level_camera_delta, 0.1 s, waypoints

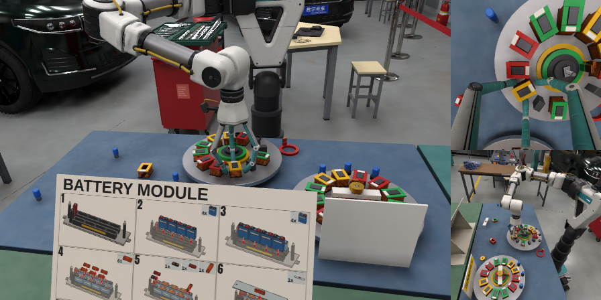R 4 525 826, 0 100 0, 81 0 58, 47, tips 0 -30 199, 26 15 199, -26 15 200. Base. Camera 573, -2 49 87, 100 4 0

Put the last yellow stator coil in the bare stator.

R494482501501501501506t500496500i504502500m497502500 B500499500
